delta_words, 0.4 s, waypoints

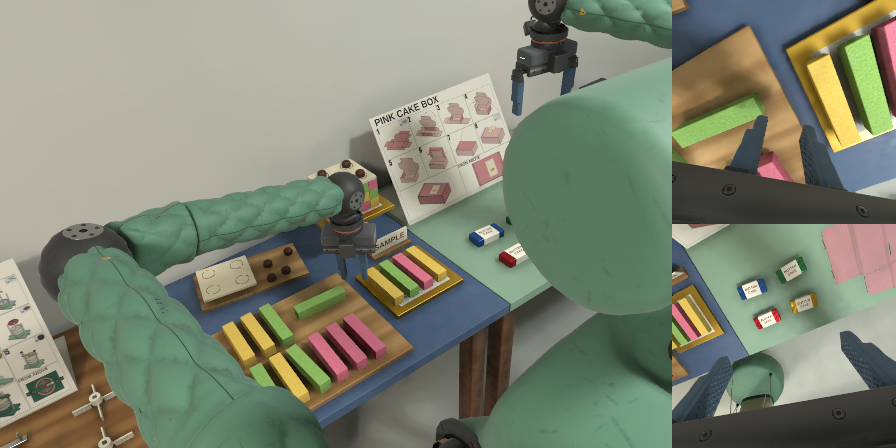R 374 499 1074, -1 100 0, 93 0 36, 110. L -57 776 906, 0 100 0, 99 0 -14, 34. Camera 1642, -7 58 81, 99 12 0

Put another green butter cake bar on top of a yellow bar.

R right 0 L left 37 down 3 near 9 cw 25
